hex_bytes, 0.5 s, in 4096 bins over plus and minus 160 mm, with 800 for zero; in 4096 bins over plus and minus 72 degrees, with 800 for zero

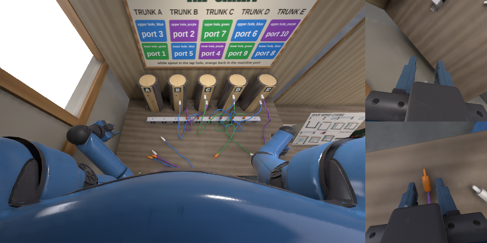R 605 847 166, 1 87 -50, -100 0 -3, 36. L -381 618 278, -1 87 49, 53 42 -74, 36. Base. Head 0 62. Camera 1738, 0 88 47, 100 0 0

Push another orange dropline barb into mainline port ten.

7868028E58008008009D18008008008008008009D6800800800800800
